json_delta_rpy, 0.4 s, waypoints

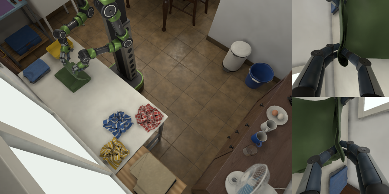R 439 -68 441, 68 44 -58, 61 11 79, 0, tips 0 -12 145, 12 6 146, -12 5 147. L 439 65 440, 68 -44 -59, -61 11 -78, 0, tips 0 10 146, 12 -7 147, -12 -7 147. Base. Camera 653 1134 1827, -29 -31 -91, -68 73 -3

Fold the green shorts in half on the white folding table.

{"right": {"position": {"x": 7.6, "y": -0.1, "z": -4.7}, "rotation": {"roll": -0.5, "pitch": 1.8, "yaw": 0.0}, "thumb": {"thumb_x": 0.0, "thumb_y": 26.6, "thumb_z": -14.3}, "index": {"index_x": 0.0, "index_y": -19.7, "index_z": -10.2}, "middle": {"middle_x": 0.0, "middle_y": -19.9, "middle_z": -10.6}}, "left": {"position": {"x": 7.7, "y": -0.1, "z": -4.7}, "rotation": {"roll": 0.4, "pitch": 1.5, "yaw": 0.0}, "thumb": {"thumb_x": 0.0, "thumb_y": -29.9, "thumb_z": -17.4}, "index": {"index_x": 0.0, "index_y": 22.8, "index_z": -12.2}, "middle": {"middle_x": 0.0, "middle_y": 21.2, "middle_z": -11.6}}}
